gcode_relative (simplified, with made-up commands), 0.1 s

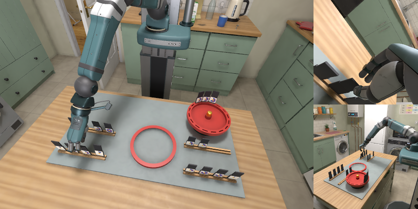R 739 -190 923, 0 -22 -98, 100 1 0, 18, tips 15 30 124, 21 63 125, 4 64 125. Base. Camera 1002 129 1479, -69 -7 -72, -15 99 5

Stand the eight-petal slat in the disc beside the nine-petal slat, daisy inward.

G91 G1 X0.5 Y0.1 Z-7.0 A0.0 B0.0 C0.0 S13.0
M100 (thumb) 0.0 4.9 -0.1
M100 (index) 0.0 -3.8 0.0
M100 (middle) 0.0 -4.2 0.0
